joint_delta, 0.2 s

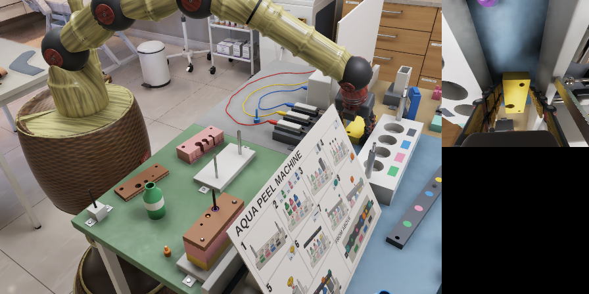R joints 1 58 14 51 36 54 90, 867 126 920, 15 48 -86, -94 35 3, 61. Torso joints 264. Base. Camera 743 -865 1569, -24 77 -60, 97 24 -7

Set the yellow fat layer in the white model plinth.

R499497505504502487492500 B500500500
